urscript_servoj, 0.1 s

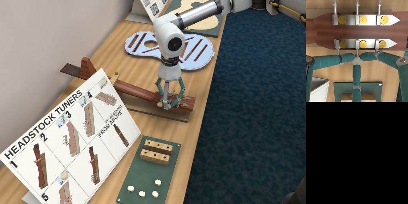R joints 88 53 -103 95 -92 76 66, 508 -237 926, -2 0 -100, -91 41 2, 13, tips 0 -12 198, 11 7 199, -12 7 199. Torso joints 441. Base. Camera 274 485 1668, 28 -67 -69, -92 -38 0
servoj([1.5387, 0.9178, -1.8047, 1.6502, -1.6102, 1.3258, 1.1593])
rq_move(236)
set_thumb([0.000, -0.012, 0.198])
set_index([0.011, 0.007, 0.199])
set_middle([-0.012, 0.007, 0.199])
set_torso([0.441])
set_base([0.000, 0.000, 0.0000])

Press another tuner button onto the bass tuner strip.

servoj([1.5383, 0.9156, -1.8049, 1.6475, -1.6114, 1.3266, 1.1606])
rq_move(238)
set_thumb([0.000, -0.013, 0.198])
set_middle([-0.013, 0.007, 0.199])
set_base([0.000, 0.000, -0.0001])
